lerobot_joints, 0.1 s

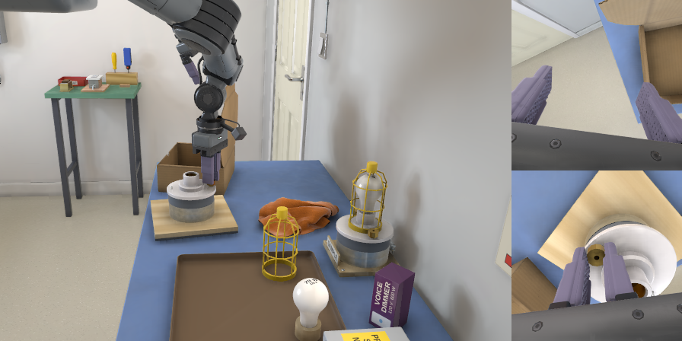R joints 63 -4 -108 76 -68 -22 19, 340 73 116, 0 0 -100, -49 -87 0, 19. L joints 8 116 -56 127 -15 -16 -106, 325 523 309, 43 9 -90, -48 -82 -31, 94. Torso joints 785. Base. Camera 336 -1039 549, 10 93 -35, 100 -10 3
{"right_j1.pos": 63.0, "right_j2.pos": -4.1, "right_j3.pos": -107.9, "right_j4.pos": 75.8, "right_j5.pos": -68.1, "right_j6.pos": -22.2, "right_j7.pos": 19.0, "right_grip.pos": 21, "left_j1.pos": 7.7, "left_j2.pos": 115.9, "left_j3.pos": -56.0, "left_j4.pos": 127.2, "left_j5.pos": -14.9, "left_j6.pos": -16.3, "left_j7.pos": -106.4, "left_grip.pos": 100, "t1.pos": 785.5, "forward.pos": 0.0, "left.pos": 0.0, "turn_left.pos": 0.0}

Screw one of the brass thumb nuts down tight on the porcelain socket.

{"right_j1.pos": 59.0, "right_j2.pos": -2.8, "right_j3.pos": -102.1, "right_j4.pos": 74.8, "right_j5.pos": -71.5, "right_j6.pos": -27.1, "right_j7.pos": 42.0, "right_grip.pos": 12, "left_j1.pos": 7.7, "left_j2.pos": 115.8, "left_j3.pos": -55.9, "left_j4.pos": 127.2, "left_j5.pos": -14.9, "left_j6.pos": -16.4, "left_j7.pos": -106.5, "left_grip.pos": 100, "t1.pos": 785.7, "forward.pos": -0.1, "left.pos": 0.1, "turn_left.pos": 0.0}
